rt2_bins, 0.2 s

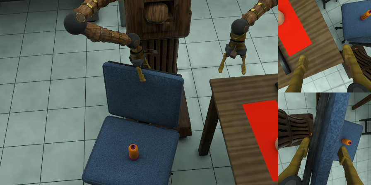R 313 -90 872, 18 24 -95, 93 -37 8, 74. L 432 307 987, 38 -8 -92, -20 -98 0, 90. Camera 1376 -153 2183, -58 2 -81, 8 100 -4

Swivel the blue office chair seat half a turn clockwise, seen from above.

0 143 153 127 130 127 99 81 128 128 128 128 128 128 26
